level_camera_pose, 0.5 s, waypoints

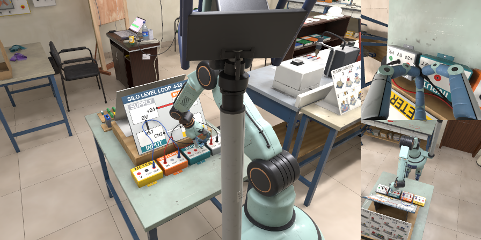R 101 814 1038, 48 87 10, -86 49 -16, 9, tips 0 -11 131, 11 5 133, -13 5 133. Base. Camera 907, -1 54 84, 100 2 0
R525704510548587510414549484009t500500500i500500500m500500500 B500500500

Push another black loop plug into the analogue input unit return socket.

R524703512516599504402517491000t500500501i493499496m508499495
